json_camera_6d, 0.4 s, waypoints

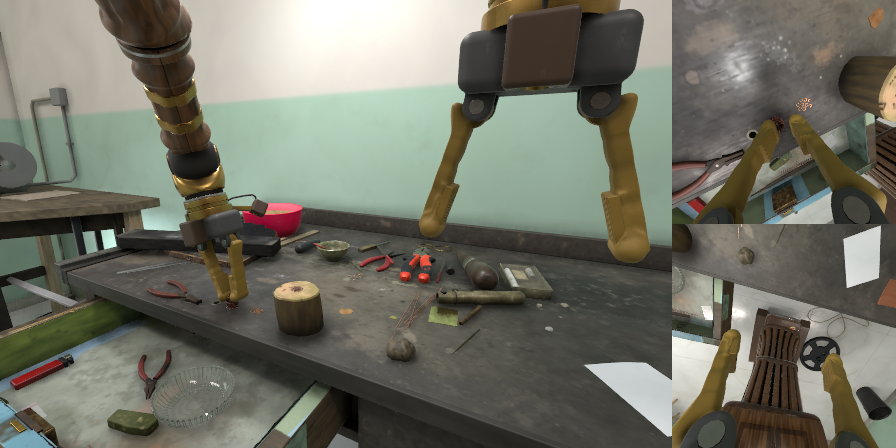R 125 3 235, 1 97 24, 87 11 -48, 100. L -163 104 541, 24 96 11, 79 -12 -60, 16. Camera 259, -1 -97 -24
{"right": {"position": [0.125, 0.003, 0.235], "rotation": [0.493, -0.211, 0.844, 0.870, 0.110, -0.481], "gripper": 0.100}, "left": {"position": [-0.163, 0.104, 0.541], "rotation": [0.568, -0.232, 0.790, 0.788, -0.124, -0.603], "gripper": 0.016}}

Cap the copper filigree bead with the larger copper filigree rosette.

{"right": {"position": [0.125, 0.003, 0.235], "rotation": [0.493, -0.212, 0.844, 0.870, 0.110, -0.481], "gripper": 0.100}, "left": {"position": [-0.163, 0.105, 0.542], "rotation": [0.568, -0.230, 0.790, 0.788, -0.125, -0.603], "gripper": 0.009}}
